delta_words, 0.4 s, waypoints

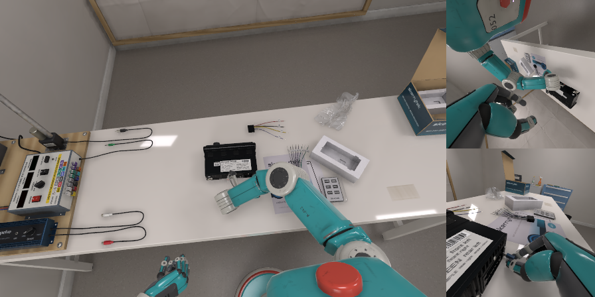R 50 787 309, 8 73 68, 100 -4 -6, 0, tips 11 24 82, 11 34 83, 4 29 44, -6 28 39, -14 27 36. L -134 521 44, -17 54 83, -98 -13 -12, 10, tips 9 -17 82, 10 -45 83, 4 -29 49, -6 -27 44, -14 -25 40. Camera 808, -6 87 49, 100 7 0

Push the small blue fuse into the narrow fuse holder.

R right 1 up 2 away 2 tipnear 8 ccw 8 tipright 2t501509497i501494498r500500500l500500499 L right 0 open 1t500500500i500500500m500500500r500500500l500500500
